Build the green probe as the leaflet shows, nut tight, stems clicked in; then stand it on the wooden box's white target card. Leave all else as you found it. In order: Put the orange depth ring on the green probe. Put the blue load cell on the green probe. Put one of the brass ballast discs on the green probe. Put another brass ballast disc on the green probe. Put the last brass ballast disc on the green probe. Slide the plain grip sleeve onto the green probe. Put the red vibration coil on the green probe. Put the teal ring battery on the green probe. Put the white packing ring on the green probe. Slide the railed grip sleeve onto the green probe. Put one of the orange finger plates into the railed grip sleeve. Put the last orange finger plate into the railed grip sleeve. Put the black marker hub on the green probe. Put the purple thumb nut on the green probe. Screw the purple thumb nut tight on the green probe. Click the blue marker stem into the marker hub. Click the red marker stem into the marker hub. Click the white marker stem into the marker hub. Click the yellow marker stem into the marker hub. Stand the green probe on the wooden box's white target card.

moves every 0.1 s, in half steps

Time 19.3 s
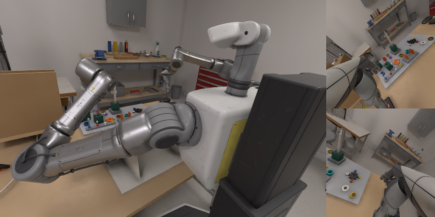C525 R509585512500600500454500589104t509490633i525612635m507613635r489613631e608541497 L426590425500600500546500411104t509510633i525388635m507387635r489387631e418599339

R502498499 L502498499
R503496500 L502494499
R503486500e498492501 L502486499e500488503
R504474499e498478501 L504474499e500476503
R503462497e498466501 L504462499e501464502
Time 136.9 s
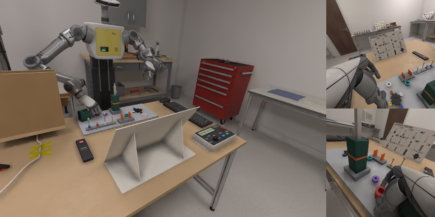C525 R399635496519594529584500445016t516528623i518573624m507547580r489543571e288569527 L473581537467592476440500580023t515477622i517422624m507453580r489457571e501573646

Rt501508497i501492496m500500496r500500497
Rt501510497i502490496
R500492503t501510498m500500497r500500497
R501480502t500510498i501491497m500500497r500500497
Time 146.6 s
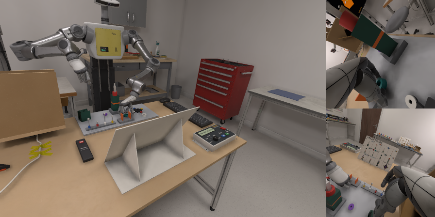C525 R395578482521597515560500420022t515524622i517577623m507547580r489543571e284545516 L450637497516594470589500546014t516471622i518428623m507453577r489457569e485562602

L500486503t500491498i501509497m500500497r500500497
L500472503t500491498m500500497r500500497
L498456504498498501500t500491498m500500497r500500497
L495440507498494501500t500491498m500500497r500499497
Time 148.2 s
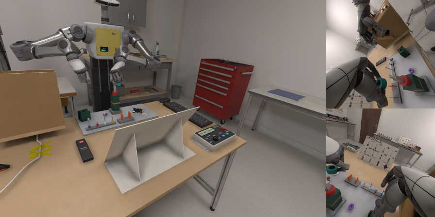C525 R395578482521597515560500420022t515524622i517577623m507547580r489543571e284545516 L434583508531594485542501591015t516470622i518428623m507452567r488453560e486558601

L467474523502462499500t500492498
L467480520502464499500t500492498
L474490516502472499500t500492498e468494472
L482502513502480499500t500492498e482492481
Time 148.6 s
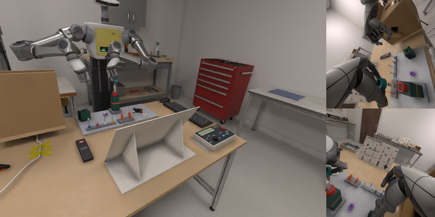C525 R395578482521597515560500420022t515524622i517577623m507547580r489543571e284545516 L428579511533594493519501598015t516470622i518428623m507452567r488453560e479560595

L491504508t500492498e491492489
Lt500492498e495498494
Lt500492498
Lt500492498
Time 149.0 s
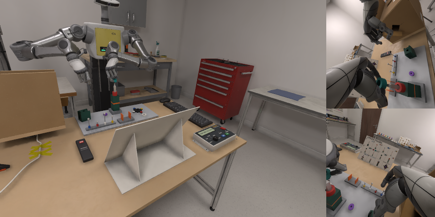C525 R395578482521597515560500420022t515524622i517577623m507547580r489543571e284545516 L427580512534594495514500599015t516470622i518428623m507452567r488453560e478559594

L500500503t500492498
L501510504t500492498
L502520506t500492498
L502524506498498501500t500492498
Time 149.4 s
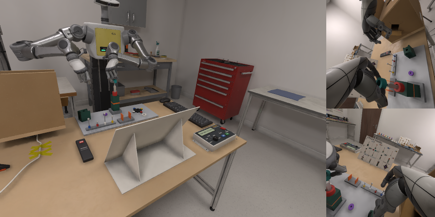C525 R395578482521597515560500420022t515524622i517577623m507547580r489543571e284545516 L427582512534594495514500599015t516470622i518428623m507452567r488453560e478560595

L501524504t500492498
L500524503t499492498
L500524503t499492498
L501522502500500503500t499492498
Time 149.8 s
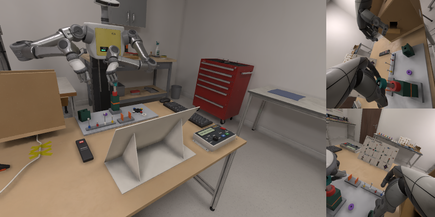C525 R395578482521597515560500420022t515524622i517577623m507547580r489543571e284545516 L427587513533594495514501599015t516470622i518428623m507452567r488453560e477563597

L501518502501500507500t499492498
L503514503503500516500t499492498
L503512503503502526500t499492498
L504512502504502533500t499492498
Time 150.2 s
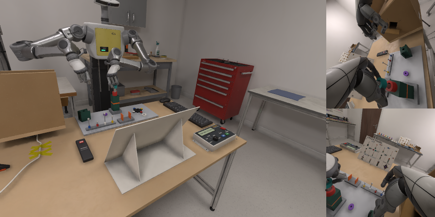C525 R395578482521597515560500420022t515524622i517577623m507547580r489543571e284545516 L427591512523597497514500599015t516471622i518428623m507452567r488453560e478566600

L504512502504500536500t499491498
L505516503504500539500t499491498
L505520503505500540500t499492498
L507520502505500540500t499491498
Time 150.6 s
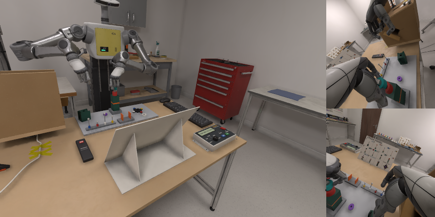C525 R395578482521597515560500420022t515524622i517577623m507547580r489543571e284545516 L426594513497600500514500599015t516471622i518428623m507451567r488453560e480571607

L506516500505500537500t499491498e508516528
L504514502503500531500t499491498e506512523
L503510503502500524500t499491498
Lt499492497
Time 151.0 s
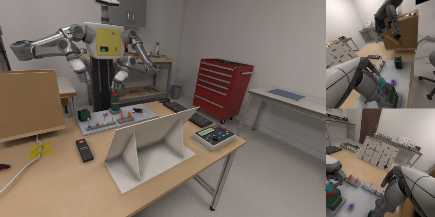C525 R395578482521597515560500420022t515524622i517577623m507547580r489543571e284545516 L426598512475597503514500599014t516470622i518429623m507452567r488453560e482574612

Lt499492497
Lt499492498
Lt499491498
Lt499494499i501507498
Lt500498499i501502499
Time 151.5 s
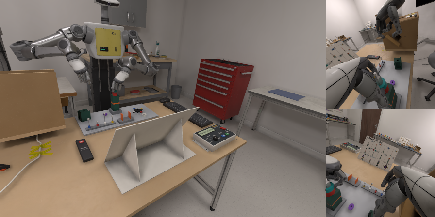C525 R395578482521597515560500420022t515524622i517577623m507547580r489543571e284545516 L426598512473596503514501599015t516471622i518429623m507452567r488453560e482575612

Lt500500499i500499500
Lt500501500
hold
L500496503t500501500i500499500
